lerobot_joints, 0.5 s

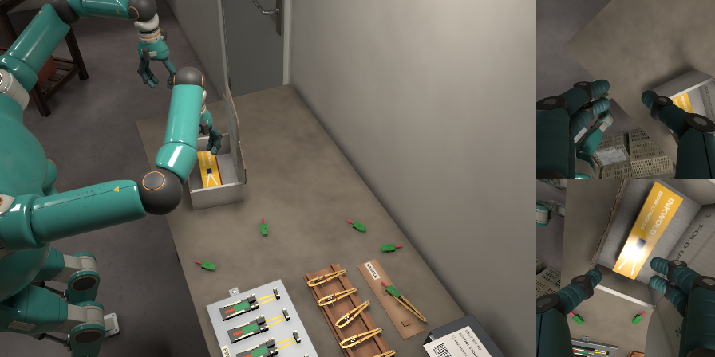R joints 115 39 -63 81 92 -102 47, 541 -23 136, 0 0 -100, 93 37 0, 54, tips 0 -36 145, 12 36 147, -12 35 147. L joints 124 80 -74 102 -72 98 14, 500 246 207, 3 -1 -100, 78 -63 3, 36, tips 0 27 145, 12 -26 146, -12 -26 146. Torso joints 382. Base. Camera 403 -938 986, 24 65 -72, 94 -35 -1
{"right_j1.pos": 115.1, "right_j2.pos": 38.9, "right_j3.pos": -62.7, "right_j4.pos": 81.4, "right_j5.pos": 91.7, "right_j6.pos": -102.4, "right_j7.pos": 46.7, "right_grip.pos": 43, "right_thumb_x.pos": 0.0, "right_thumb_y.pos": -36.0, "right_thumb_z.pos": 145.5, "right_index_x.pos": 11.5, "right_index_y.pos": 35.5, "right_index_z.pos": 146.6, "right_middle_x.pos": -11.5, "right_middle_y.pos": 35.4, "right_middle_z.pos": 146.7, "left_j1.pos": 124.1, "left_j2.pos": 79.6, "left_j3.pos": -74.4, "left_j4.pos": 102.4, "left_j5.pos": -71.7, "left_j6.pos": 98.0, "left_j7.pos": 13.7, "left_grip.pos": 28, "left_thumb_x.pos": 0.0, "left_thumb_y.pos": 26.9, "left_thumb_z.pos": 145.2, "left_index_x.pos": 11.5, "left_index_y.pos": -25.9, "left_index_z.pos": 146.1, "left_middle_x.pos": -11.5, "left_middle_y.pos": -25.8, "left_middle_z.pos": 146.2, "t1.pos": 381.9, "forward.pos": 0.0, "left.pos": 0.0, "turn_left.pos": 0.0}

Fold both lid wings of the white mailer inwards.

{"right_j1.pos": 119.2, "right_j2.pos": 49.5, "right_j3.pos": -65.5, "right_j4.pos": 88.1, "right_j5.pos": 99.5, "right_j6.pos": -102.6, "right_j7.pos": -1.1, "right_grip.pos": 30, "right_thumb_x.pos": 0.0, "right_thumb_y.pos": -27.8, "right_thumb_z.pos": 145.6, "right_index_x.pos": 11.5, "right_index_y.pos": 27.5, "right_index_z.pos": 146.7, "right_middle_x.pos": -11.5, "right_middle_y.pos": 27.4, "right_middle_z.pos": 146.7, "left_j1.pos": 126.2, "left_j2.pos": 70.3, "left_j3.pos": -76.4, "left_j4.pos": 90.0, "left_j5.pos": -74.4, "left_j6.pos": 97.3, "left_j7.pos": 25.5, "left_grip.pos": 28, "left_thumb_x.pos": 0.0, "left_thumb_y.pos": 26.4, "left_thumb_z.pos": 145.3, "left_index_x.pos": 11.5, "left_index_y.pos": -25.2, "left_index_z.pos": 146.1, "left_middle_x.pos": -11.5, "left_middle_y.pos": -25.1, "left_middle_z.pos": 146.1, "t1.pos": 382.4, "forward.pos": 0.0, "left.pos": -0.1, "turn_left.pos": 0.0}
